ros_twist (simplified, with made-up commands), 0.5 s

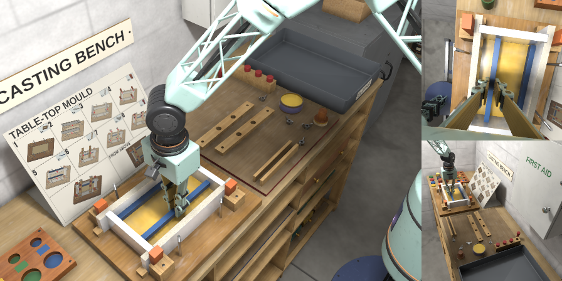R 601 523 85, 0 0 -100, 100 -2 0, 14. Camera 85 977 996, 47 -54 -70, -76 -65 0

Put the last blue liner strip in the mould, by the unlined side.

twist: {linear: {x: 0.001, y: 0.000, z: -0.030}, angular: {x: 0.00, y: 0.00, z: 0.00}}
gripper: {position: 0.009}
